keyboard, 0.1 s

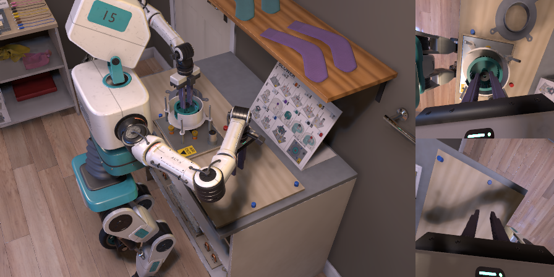R 113 1196 1094, 0 100 0, -70 0 -72, 33. L -88 1177 1455, 0 100 0, 70 0 72, 28. Base. Camera 2142, 0 69 72, 100 0 0

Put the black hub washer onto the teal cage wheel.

L> f1 x28
